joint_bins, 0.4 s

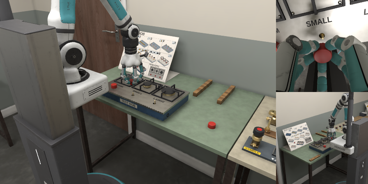R joints 13 2 144 0 33 144, 362 -67 145, 0 0 -100, -91 -40 0, 28, tips 0 -21 146, 22 -7 146, 14 19 146, -13 18 146, -20 -6 146. Torso joints 695. Base. Camera -418 -760 632, 68 57 -47, 63 -77 -3

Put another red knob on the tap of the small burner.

128 134 128 128 123 128 22 128 128 128 128 128 128 128 128 128 128 128 128 128 128 128 128 128 128 128
